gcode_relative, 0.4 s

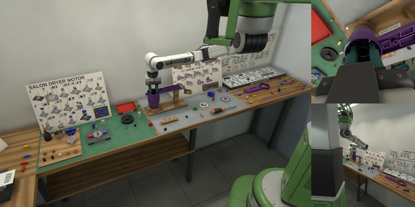R 826 -28 139, 0 1 -100, -81 -59 0, 31. Base. Camera 263 938 793, 41 -73 -55, -88 -48 -3

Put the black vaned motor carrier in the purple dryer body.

G91 G1 X1.0 Y0.9 Z-2.1 A5.3 B4.0 C0.3 S0.0
